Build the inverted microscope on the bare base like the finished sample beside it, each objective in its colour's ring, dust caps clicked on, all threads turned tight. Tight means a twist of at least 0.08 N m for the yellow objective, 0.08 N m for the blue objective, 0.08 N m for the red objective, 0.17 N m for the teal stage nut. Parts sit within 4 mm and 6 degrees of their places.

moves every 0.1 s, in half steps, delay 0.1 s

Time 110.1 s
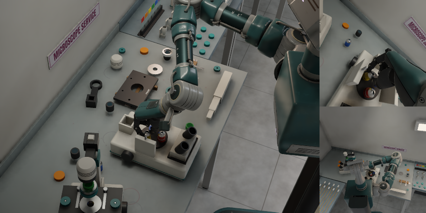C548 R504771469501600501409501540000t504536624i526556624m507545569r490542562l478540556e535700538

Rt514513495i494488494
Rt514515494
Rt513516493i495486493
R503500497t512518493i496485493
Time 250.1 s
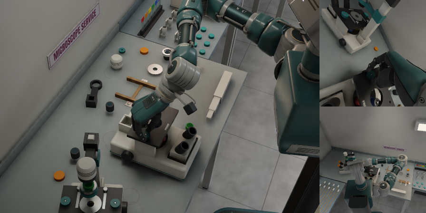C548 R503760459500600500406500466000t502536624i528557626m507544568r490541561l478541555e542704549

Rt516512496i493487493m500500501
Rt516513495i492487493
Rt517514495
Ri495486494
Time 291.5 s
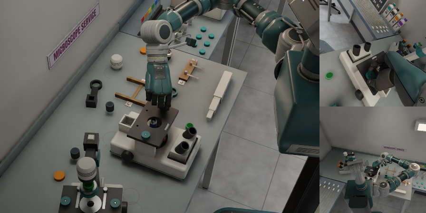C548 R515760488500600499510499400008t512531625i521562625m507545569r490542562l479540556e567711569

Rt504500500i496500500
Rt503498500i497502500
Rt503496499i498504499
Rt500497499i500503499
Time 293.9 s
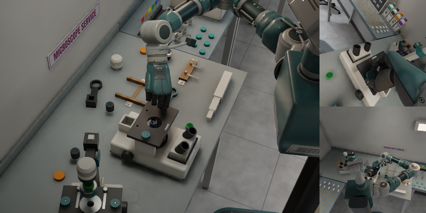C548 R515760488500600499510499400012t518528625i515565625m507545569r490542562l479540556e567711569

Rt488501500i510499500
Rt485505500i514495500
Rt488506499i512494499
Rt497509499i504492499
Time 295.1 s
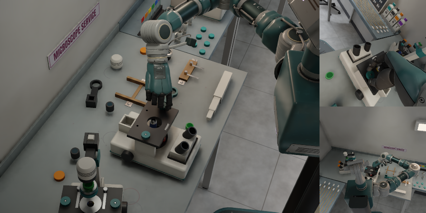C548 R515760488500600499510499400006t509531625i526560625m507545569r490542562l479540556e567711569

Rt511519493i494483493
Rt510520493
hold
Rt501500499i499500499
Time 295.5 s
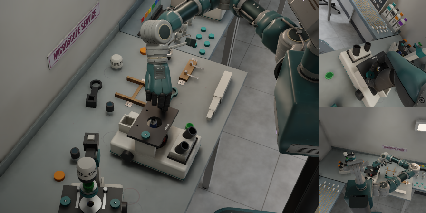C548 R515760488500600499510499400009t518530625i517562625m507545569r490542562l479540556e567711569

Rt499497500i499503500
Rt499496500i500504500
Rt497497500i502503500
Rt491499500i508501500
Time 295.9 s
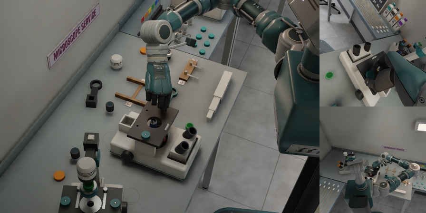C548 R515760488500600499510499400013t519527625i515566625m507545569r490542562l479540556e567711569

Rt485503500i512497500
Rt485506500i513494500
Rt492508499i507493499
Rt503512499i499489498
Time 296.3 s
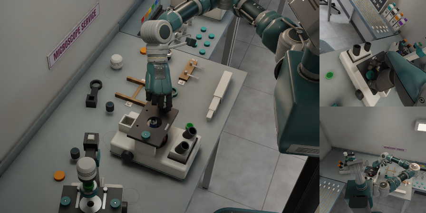C548 R515760488500600499510499400011t504528625i528564625m507545569r490542562l479540556e567711569

Rt511516497i493484495
Rt513516497i492484494
Rt514511498i493487495
Rt514511497
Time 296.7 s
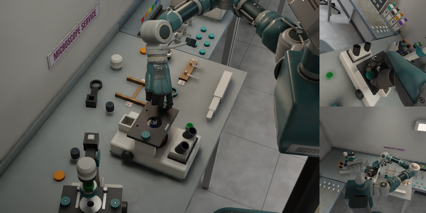C548 R515760488500600499510499400000t504535624i529557625m507545569r490542562l479540556e567711569

Rt514512496i493487494
Rt514514495i493486493
Ri493485493
Rt513517494
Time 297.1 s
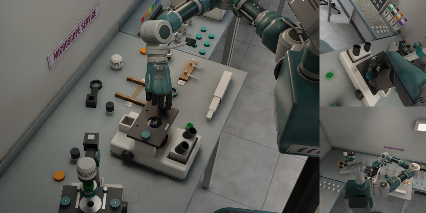C548 R515760488500600499510499400005t508532625i524560625m507545569r490542562l479540556e567711569

Rt511519493i496483493
Rt510520493
hold
Rt502498499i500502500
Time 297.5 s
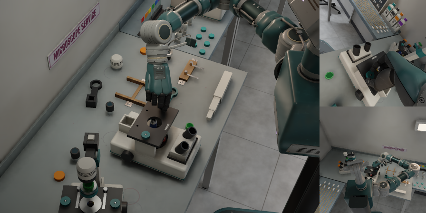C548 R515760488500600499510499400009t517530625i515563625m507545569r490542562l479540556e567711569

Rt500495499i499504500
Rt499496500i500504500
Rt494498500i505502500
Rt488502500i512498500
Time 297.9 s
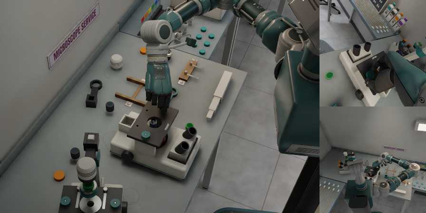C548 R515760488500600499510499400014t518526624i515566625m507545569r490542562l479540556e567711569

Rt485506500i514495500
Rt489507500i510493500
Rt498509500i501491499
Rt508514498i494486496
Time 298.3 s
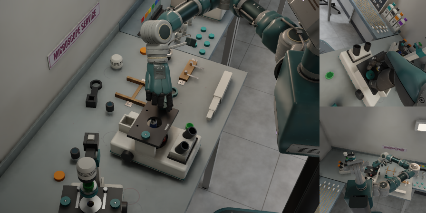C548 R515760488500600499510499400008t503530624i530562625m507545569r490542562l479540556e567711569

Rt513517497i492483494
Rt514512498i493486495
Rt514512497
Rt514513496i493486493
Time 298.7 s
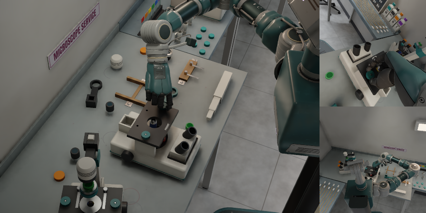C548 R515760488500600499510499400002t505534625i528558625m507545569r490542562l479540556e567711569

Rt514514495
Rt514515495i494485493
Rt513517494i494484493
Rt513518493
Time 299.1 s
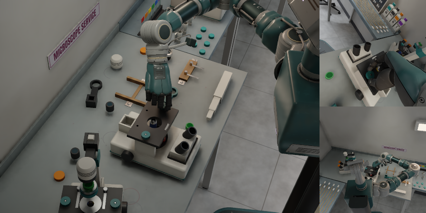C548 R515760488500600499510499400006t509532624i524561625m507545569r490542562l479540556e567711569

Ri497482493
R501500499t510520493i499481493
Rt505500500i497500500
Rt503497500i498503500
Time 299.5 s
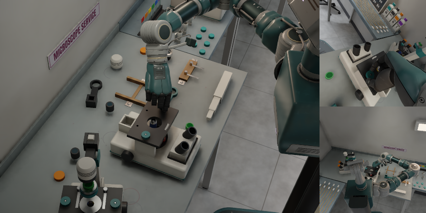C548 R515760488500600499510499400009t516530624i517563625m507545569r490542562l479540556e567711569

Rt502496499i499503499
Rt497498499i503502499
Rt490500500i509500500
Rt485504500i513496500
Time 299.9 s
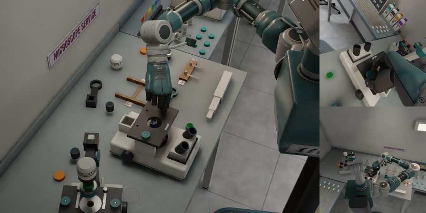C548 R515760488500600499510499400015t518526624i516567625m507545569r490542562l479540556e567711569

Rt486507500i512494500
Rt494508499i505492499
Rt505512499i497488498
Rt512516498i492484495
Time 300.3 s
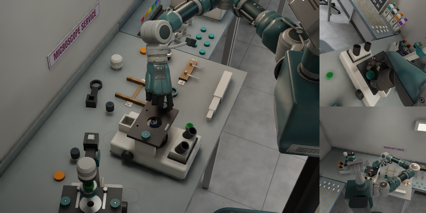C548 R515760488500600499510499400006t502532624i530561625m507545569r490542562l479540556e567711569

Rt515512498
hold
Rt514512497i494487494
Rt513514496i493486494
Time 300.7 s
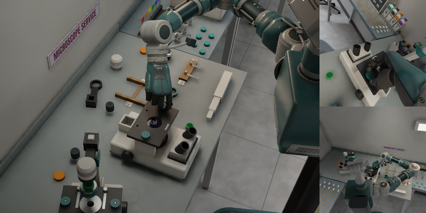C548 R515760488500600499510499400003t506533625i528559625m507545569r490542562l479540556e567711569

Rt513515495i493485493
Rt512517494
Rt511518493i496483493
Rt510519493
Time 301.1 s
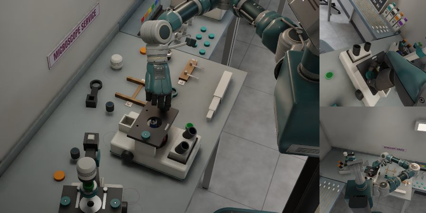C548 R515760488500600499510499400008t512530625i522562625m507545569r490542562l479540556e567711569

hold
Rt502500500i497500500
Rt501498500i497503500
Rt501496500i498504500
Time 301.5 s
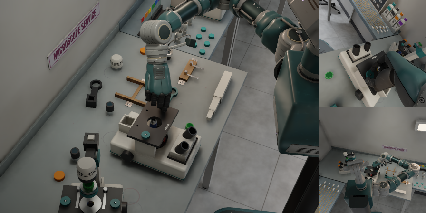C548 R515760488500600499510499400009t517530625i517563625m507545569r490542562l479540556e567711569

Rt500497499i501503499
Rt493498499i507501499
Rt487502500i512498500
Rt485506500i513494500
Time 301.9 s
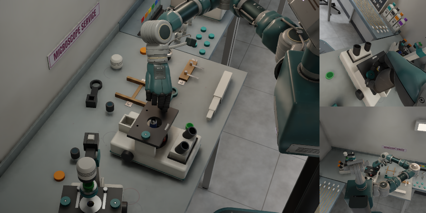C548 R515760488500600499510499400015t516526624i518567625m507545569r490542562l479540556e567711569

Rt491508500i509493500
Rt500511499i500490498
Rt509515498i493485496
Rt513516497i492483494
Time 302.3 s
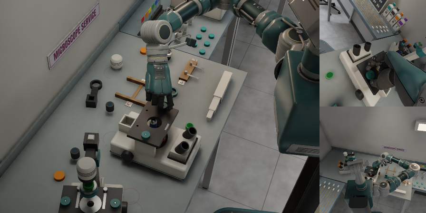C548 R515760488500600499510499400003t503534624i530559624m507545569r490542562l479540556e567711569

Rt514511498i493487495
Rt514511498
Rt514512496i493487494
Rt514514495i494486493
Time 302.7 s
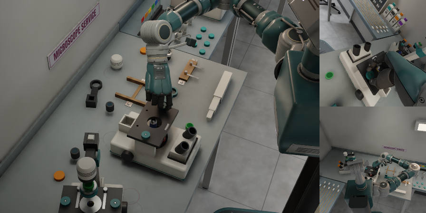C548 R515760488500600499510499400003t506533625i527558625m507545569r490542562l479540556e567711569

Rt514516494i494485493
Rt513517494
Rt511518493i496483493
Rt510519493
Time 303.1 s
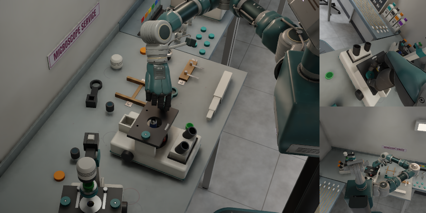C548 R515760488500600499510499400008t512531625i521562625m507545569r490542562l479540556e567711569

hold
Rt503499500i498501500
Rt502496500i498504500
Rt501496500i498504500
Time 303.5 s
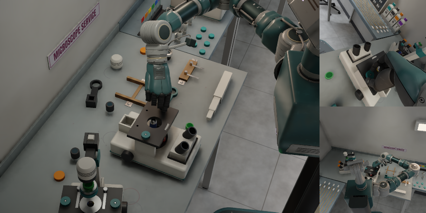C548 R515760488500600499510499400010t517529625i517563625m507545569r490542562l479540556e567711569

Rt495497500i503502500
Rt489500500i510499500
Rt485505500i514496500
Rt487507499i511494499
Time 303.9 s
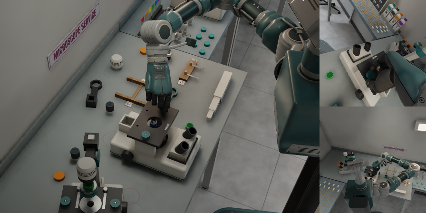C548 R515760488500600499510499400015t513526625i520567625m507545569r490542562l479540556e567711569

Rt496509499i503492499
Rt507513499i496487497
Rt512517497i492483495
Rt515511498i493486495
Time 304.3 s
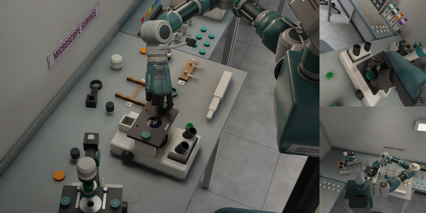C548 R515760488500600499510499400002t503535624i529558625m507545569r490542562l479540556e567711569

Rt514511498
Rt514512497i493486494
Rt514514496
Rt514515495i493485493
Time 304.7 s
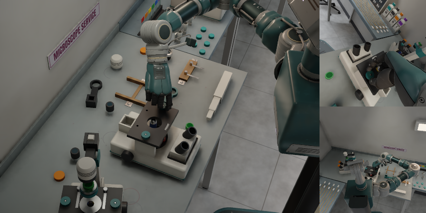C548 R515760488500600499510499400003t506533625i527559625m507545569r490542562l479540556e567711569

Rt514517494
Rt513518493i495483492
Ri497482493
Rt510520493
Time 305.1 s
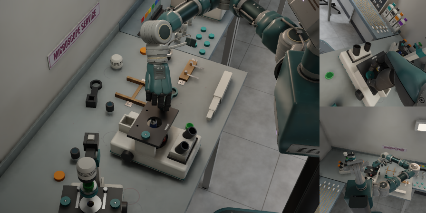C548 R515760488500600499510499400008t512530625i519562625m507545569r490542562l479540556e567711569

Rt503500500i498500500
Rt502497500i500503500
Rt501496499i499504499
Rt498497499i502502499
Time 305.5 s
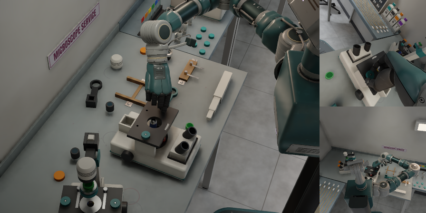C548 R515760488500600499510499400012t518528625i515565626m507545569r490542562l479540556e567711569

Rt491499500i507500500
Rt486503500i513497500
Rt486507500i514494500
Rt493508500i508492500
